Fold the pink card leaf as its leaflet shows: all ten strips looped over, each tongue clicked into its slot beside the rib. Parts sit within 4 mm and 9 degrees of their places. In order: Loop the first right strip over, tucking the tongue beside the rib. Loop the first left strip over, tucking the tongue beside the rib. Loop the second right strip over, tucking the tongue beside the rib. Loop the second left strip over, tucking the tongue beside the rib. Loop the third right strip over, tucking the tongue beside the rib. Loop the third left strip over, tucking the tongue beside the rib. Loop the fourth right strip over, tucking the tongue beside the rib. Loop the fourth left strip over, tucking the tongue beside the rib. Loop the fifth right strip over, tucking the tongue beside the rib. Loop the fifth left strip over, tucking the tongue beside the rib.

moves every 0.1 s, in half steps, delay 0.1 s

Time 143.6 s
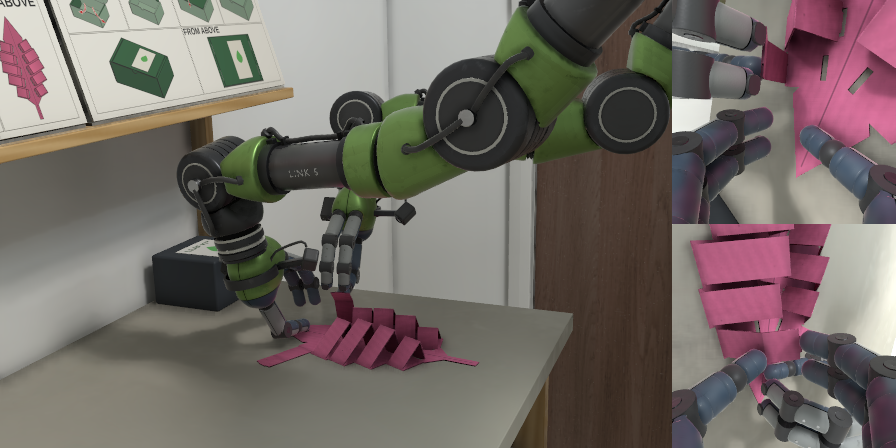C514 R495585518479574436483433428023t500479646i512519647m488520647e588532525 L483592517543567561484572432019t500520646i512484646m488484646e532522451

R497500488542504495500 Lt500527503
R498502487542502495500
R497502490540502496500 Lt500526503
R499504489540502496500
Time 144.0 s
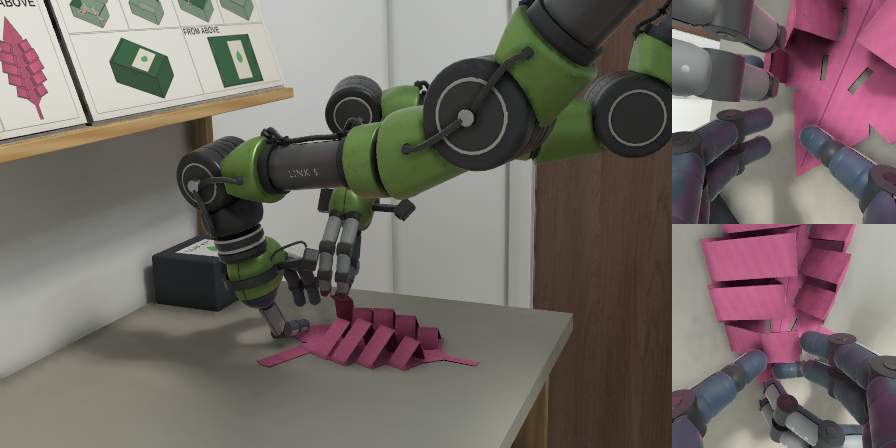C514 R495586517480587454480451415024t500479646i512520647m488520647e588532521 L483592517543567561484572432019t500520646i512484646m488484646e532521451

R497504490540502496500 Lt500525503
R497506490541502498500
R498508492539502499500 Lt500524503
R502514495528502502500
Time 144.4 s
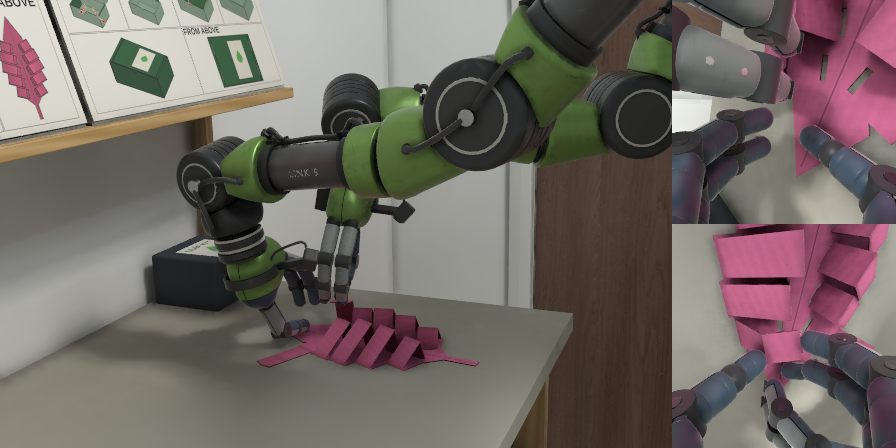C514 R494587516482596479478476406024t500479646i512520647m488520647e586532514 L483592517543567561484572432019t500520646i512484646m488484646e532521451

R502522499514502506500 Lt500523504
R505528506496504511500
R504526509486504513500
R503522507492502511500 Lt500523503
